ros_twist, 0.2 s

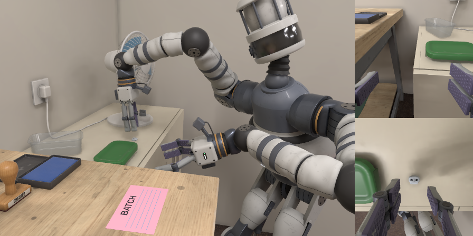R 391 -362 64, -10 10 -99, -71 -70 0, 45. L 455 -45 66, 72 -60 -35, -64 -77 0, 107. Camera 792 513 387, -54 -79 -29, -83 55 4

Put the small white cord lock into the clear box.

right_twist: {linear: {x: -0.001, y: 0.000, z: -0.024}, angular: {x: -0.05, y: -0.03, z: 0.00}}
right_gripper: {position: 0.044}
left_twist: {linear: {x: 0.000, y: 0.000, z: 0.000}, angular: {x: 0.00, y: 0.00, z: 0.00}}
left_gripper: {position: 0.107}
